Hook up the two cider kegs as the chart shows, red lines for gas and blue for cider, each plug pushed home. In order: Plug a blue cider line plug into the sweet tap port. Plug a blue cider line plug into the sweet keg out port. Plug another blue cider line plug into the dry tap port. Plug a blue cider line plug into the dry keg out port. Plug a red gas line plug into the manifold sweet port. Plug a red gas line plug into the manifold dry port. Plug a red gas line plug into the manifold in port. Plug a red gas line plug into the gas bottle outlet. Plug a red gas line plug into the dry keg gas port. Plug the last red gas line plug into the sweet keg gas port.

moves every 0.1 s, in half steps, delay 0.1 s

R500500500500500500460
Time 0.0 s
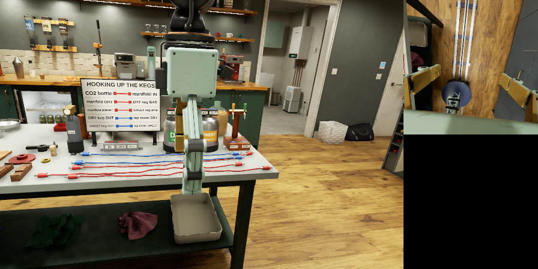C519 R495557361500600500517500402176e432373363

R502500508500496500460
R505502522500490500460
R512506543498480501460
R517508564497470499460
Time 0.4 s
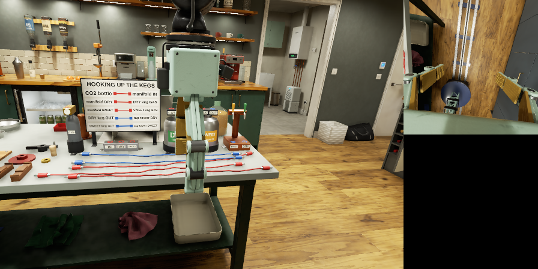C519 R496558365500600500524500403145e433373366

R522510577497462499460
R520508578499460498460
R522510577499460498460
R521508575501460497460
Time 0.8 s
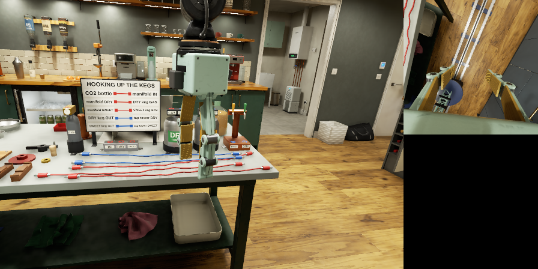C519 R500560381500600497550498414087e436376377

R521508575501460497460
R520508573501460497460
R520510573499460498471
R522510573499462498500
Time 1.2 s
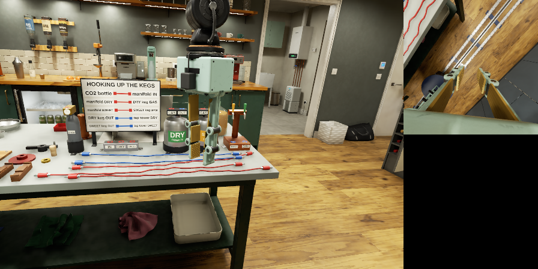C519 R505561396502600496573496432030e438379387

R521510571501462497500
R519508572500460496500
R519508572500460496500
R519510572498460496500
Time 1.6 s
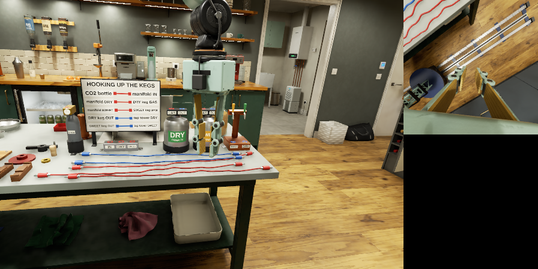C519 R509563411504600495589494455029e440382397

R520510569499462498500
R518510570499462498500
R521510571500460496500
R520510569500460496500
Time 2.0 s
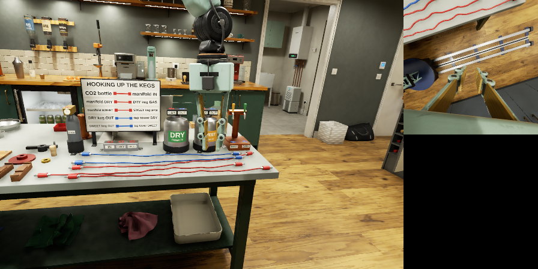C519 R513565425507600495598492482029e441386406

R521508571500462496500
R519510572498462496500
R519512572497460495500
R519512572497460495500
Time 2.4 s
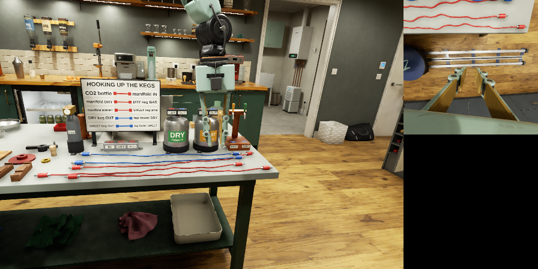C519 R517567440510599495599491511029e442391416

R521510571499462494500
R519512572498462496500
R521512571497460495500
R519512572497460495500
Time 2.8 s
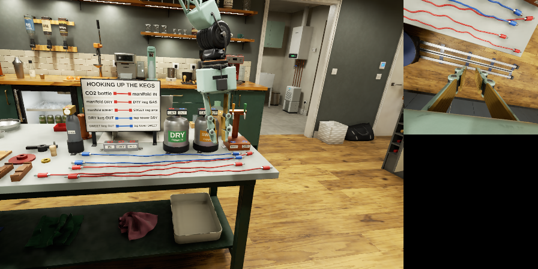C519 R521570455513599495592490538029e442396424

R520512573497462495500
R521512575497462495500
R521514575496460493500
R520516573498460492500
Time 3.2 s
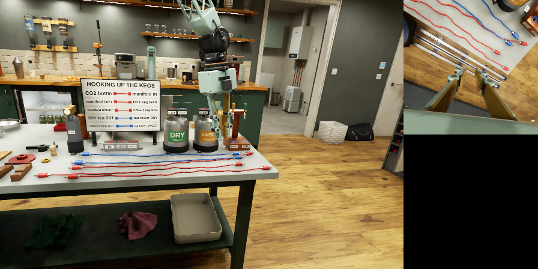C519 R525572470517598495577490563029e443402434

R521514575498462492500
R521516575496462493500
R523518579496460493500
R523518579496460493500
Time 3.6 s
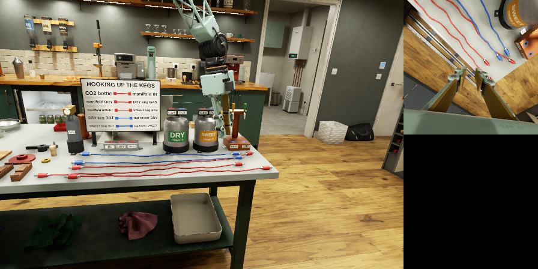C519 R530576486521598497556490582029e443408442

R523518579495462491500
R523520583497462490500
R524524585497462490500
R526524584497462490500
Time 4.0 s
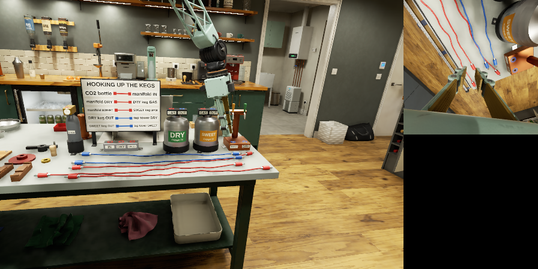C519 R535580503526597499531492595029e444417452

R525530587494462489500
R527534590496460489500
R529548589496460489500
R527562581494462489500
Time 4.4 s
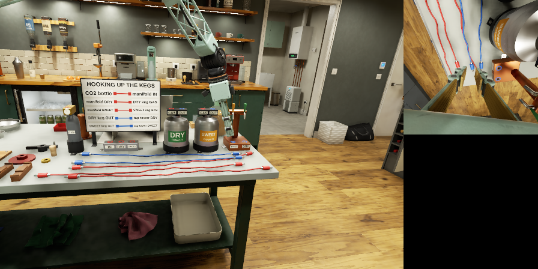C519 R540587521530595502503497600029e444430461

R522568561495470491500
R516564532498482492500
R509542509502490495500
hold
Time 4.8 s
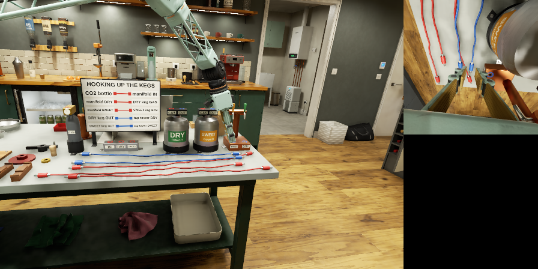C519 R543599530533594503488501599029e447444467

R501504497
hold
R500502500
hold
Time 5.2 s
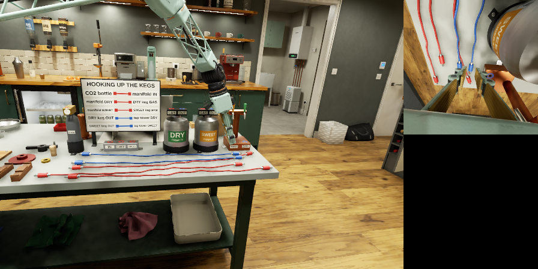C519 R543600529534594504487500599029e447443467

hold
hold
R515536503500502500500
R528570505
R531584506
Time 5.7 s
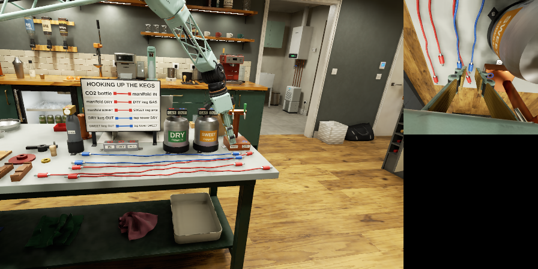C519 R545603530533594504488500599029e449450468

R523560504
R513534502
R510526501
R504510500501500497500
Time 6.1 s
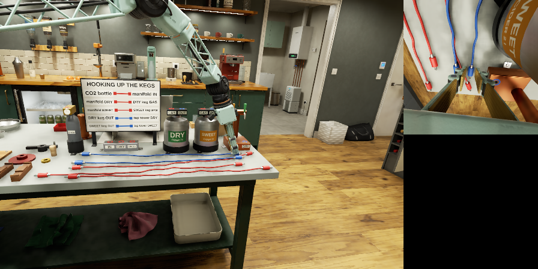C519 R549615530533594504488500599029e452460469

R503502501
hold
R500500500500500500471
hold
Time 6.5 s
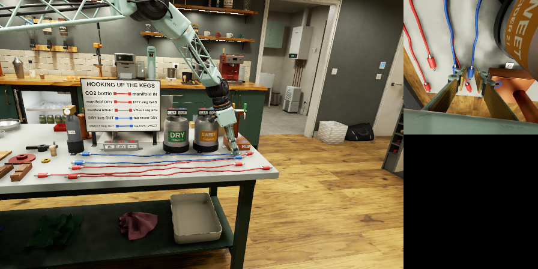C519 R549616530534594504488500599029e452460469

hold
hold
hold
hold
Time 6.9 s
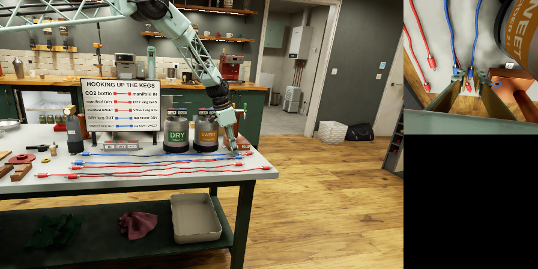C519 R549616530534594504488500599017e452460469

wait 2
R501480502
R501460502502502499500
R499448503506510506500
R498458501509520513500
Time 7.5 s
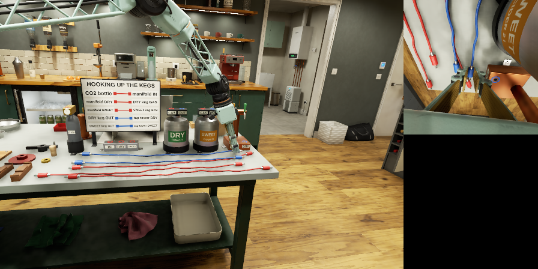C519 R549609531534594505491498600017e451455468

R501468502514526517500
R501470502517528518500
R500474500518530520500
R501478502519528522500
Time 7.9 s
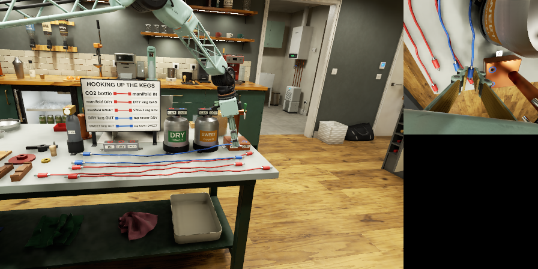C519 R549603531524597509512488599017e454453464

R502480504521528521500
R502480504521526522500
R499480503521526522500
R500480504522524524500
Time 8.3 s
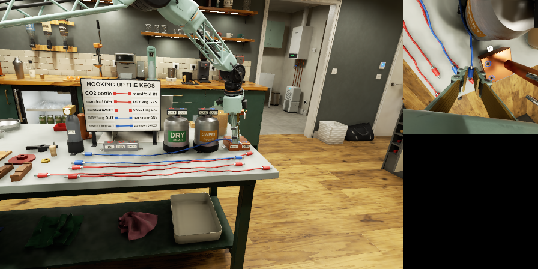C519 R550598532513598518533479592017e458453459

R503480505522524524500
R503482505523524526500
R501482506525524525500
R504482507525522525500
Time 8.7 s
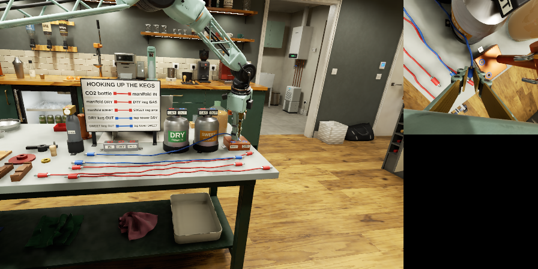C519 R550594533502595530552473581017e462454452

R502482508525522525500
R504482507525522525500
R502482508525520525500
R504480507526520527500
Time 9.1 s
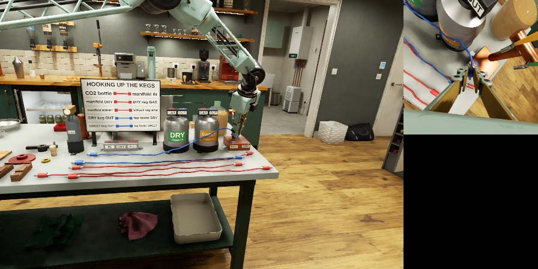C519 R550590535493589545568471567017e467456446

R505482509528520526500
R503482510528518526500
R503482510528518526500
R505486513529518527500
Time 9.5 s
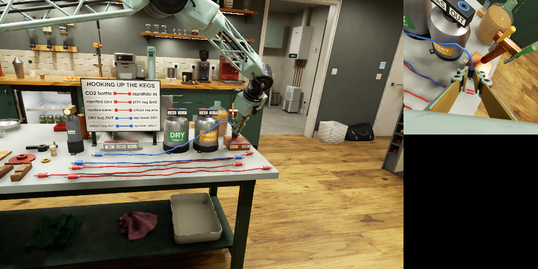C519 R551586537486579560581474552017e472461439

R504492516531518527500
R503500519530516525500
R501510518530516525500
R502514515531516527500
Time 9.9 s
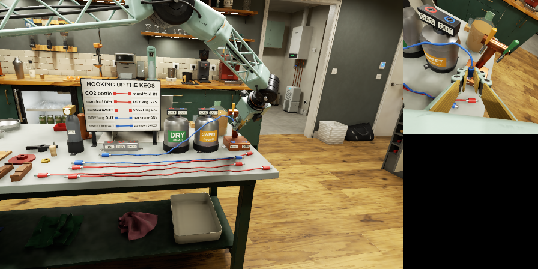C519 R551586541482564575590481538017e476469435

R500520512531516527500
R500522512531516527500
R499524514529516527500
R499524514528516526500
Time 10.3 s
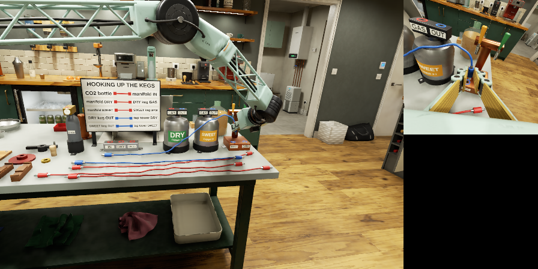C519 R551590543480546587596493525017e480482432

R498526513521514518500
R499526510515510510500
R499520507
hold
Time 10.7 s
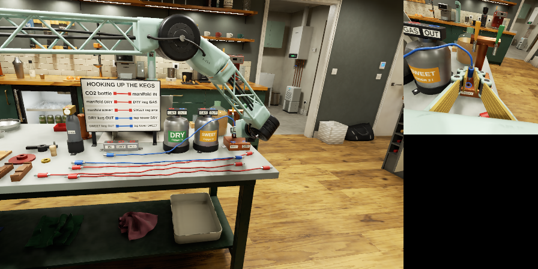C519 R551595546483534592598500519017e481492431

hold
hold
hold
R500500500501500502500
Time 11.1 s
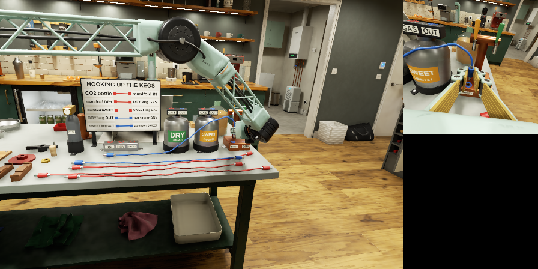C519 R551595546483534592598499518017e481492431

hold
hold
hold
hold
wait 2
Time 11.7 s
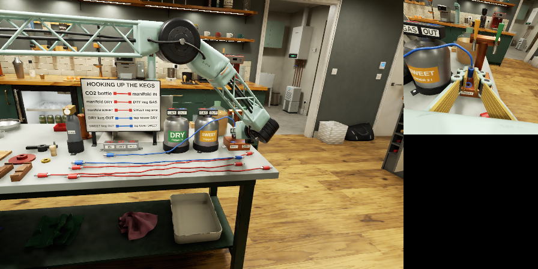C519 R551595546483534592598500518017e481492431

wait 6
R498522501
R498544501503500501500
R498544501
R500526500
R499512498
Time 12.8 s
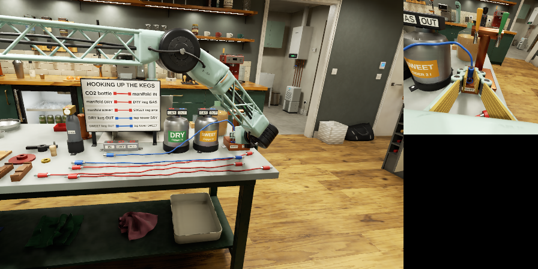C519 R551602546482533593598500519017e481500431

R500510500
hold
hold
hold
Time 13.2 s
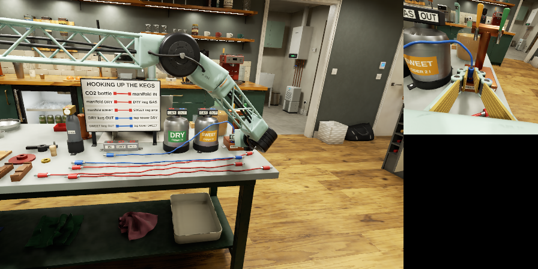C519 R551603546483532593598500518017e481501431

R500510500
R500516500
R500522500
R498522501
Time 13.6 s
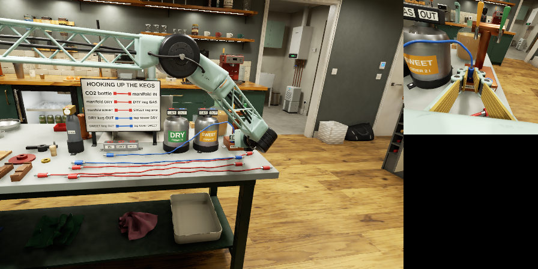C519 R551604546482533593598500519017e481503431

R498526501
R498528501
hold
hold
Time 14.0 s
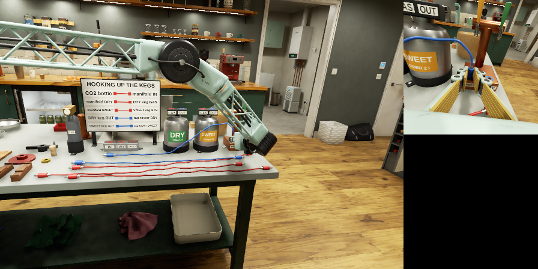C519 R551606545482531594598500519017e481506431

hold
R498510501
R497502499496500500513
R499500498
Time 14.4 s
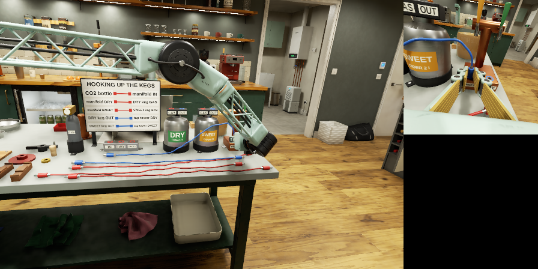C519 R551606545483531593598500518017e481505431

hold
R500498500
R499498498
R501492486
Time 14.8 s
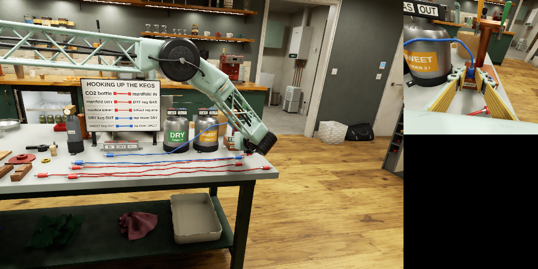C519 R551606545482532593598500519031e481504431

R503484469498500501500
R493470449494502510500
R477462442489504522500
R462458443484504529500
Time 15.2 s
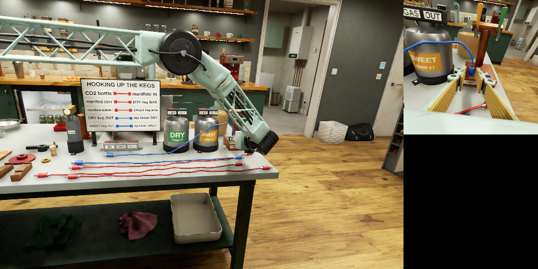C519 R550602538483533593599505516031e483492427

R452462451482502533500
R444462460480500534500
R441464464478500535500
R439464468478500535500
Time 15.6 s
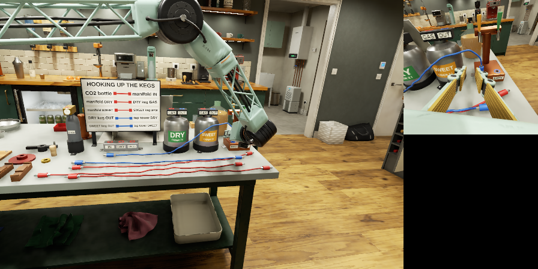C519 R540594528480539590596528509031e481472424

R436466467478500535500
R433466470477500533500
R434464472474500532500
R433466473474500532500
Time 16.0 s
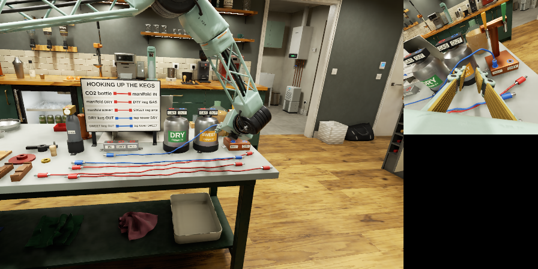C519 R527587521474546585587550499031e478455423

R431468474474500532500
R429470475473502531500
R427470476472502532500
R427472476471502530500
